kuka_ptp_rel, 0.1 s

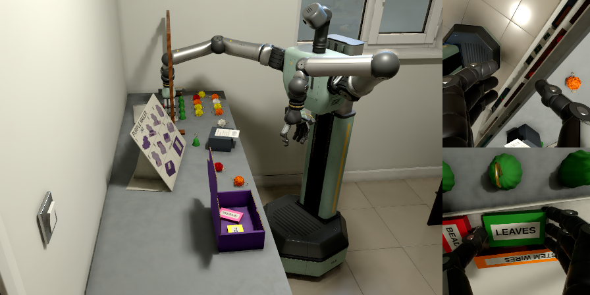R joints 106 62 -130 53 -74 22 17, 511 -653 23, -1 1 -100, 43 90 0, 76, tips 0 -48 145, 23 46 147, 0 46 147, -23 45 146. L joints 141 47 -124 129 -75 29 -14, 412 238 197, 0 1 -100, 100 0 0, 49, tips 0 34 145, 23 -33 146, 0 -32 146, -23 -32 146. Torso joints 648. Base. Camera 1495 1266 981, -50 -71 -49, -82 57 1

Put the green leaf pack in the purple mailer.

R: PTP_REL {A1 0.20, A2 0.17, A3 0.02, A4 0.24, A5 -0.13, A6 -0.15, A7 0.00}
R: GRIP(60.1)
R: SET_index({index_x 0.0, index_y -1.0, index_z 0.0})
L: GRIP(49.0)
